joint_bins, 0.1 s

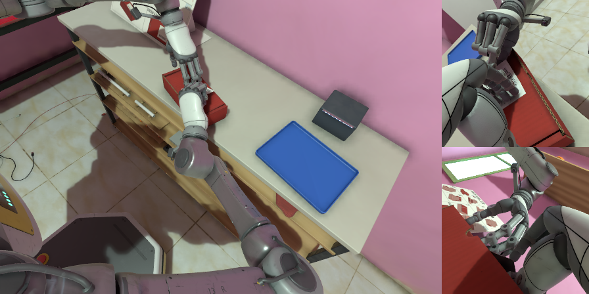R joints 43 45 -76 102 -81 -42 107, 613 -2 847, 88 35 -34, 8 58 81, 9, tips 16 32 134, 17 66 135, 7 48 72, -11 44 66. L joints 63 44 -52 97 98 -76 -46, 630 102 837, 4 7 -100, 23 97 8, 82, tips 11 -2 133, 25 -101 135, 7 -100 135, -12 -101 131. Torso joints 616. Base. Camera 230 -359 1372, 45 30 -84, 66 -75 9

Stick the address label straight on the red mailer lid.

128 128 128 128 128 128 128 66 128 126 128 128 128 128 128 128 128 128 128 128 128 128 128 128 128 128 128 208 128 128 128 128 128 128 128 128 128 128 128 128 128 128 128 128
